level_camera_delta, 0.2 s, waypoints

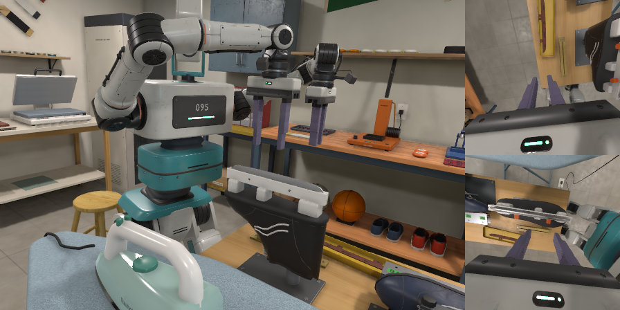R 104 174 801, 0 100 -1, -81 0 58, 60. L 270 196 957, 0 100 0, -58 -1 -81, 26. Base. Camera 517, 1 26 97, 100 -5 0

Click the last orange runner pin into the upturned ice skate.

done
